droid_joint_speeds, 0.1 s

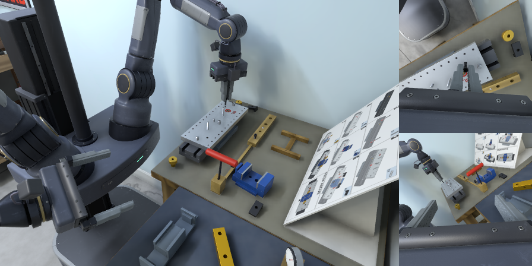R joints 14 9 -20 116 63 85 70, 396 -207 149, 34 93 -17, 83 -38 -40, 110. L joints -6 4 -8 103 -20 73 150, 384 294 101, 0 0 -100, 56 83 0, 8. Torso joints 405. Base. Camera 729 -433 547, -42 68 -60, 84 54 2

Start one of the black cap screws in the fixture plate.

[0.00, 0.00, 0.00, 0.00, 0.00, 0.00, 0.00, 0.00, 0.02, 0.02, -0.01, 0.03, 0.00, -0.05, -0.02, 1.00, 0.000, 0.000, 0.000, 0.00]
